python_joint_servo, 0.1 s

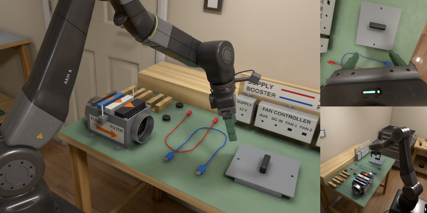R joints 21 37 82 -18 49 57, 554 -312 127, 13 -30 -95, -92 -39 0, 92. Torso joints 387. Base. Camera -202 -552 588, 74 48 -47, 56 -82 4
arm.servo_j([0.367, 0.651, 1.424, -0.314, 0.855, 0.989])
arm.gripper.move(0.092)
torso.move(0.387)
base.move(0.000, 0.000, 0.000)

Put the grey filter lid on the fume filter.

arm.servo_j([0.429, 0.742, 1.303, -0.335, 0.906, 1.076])
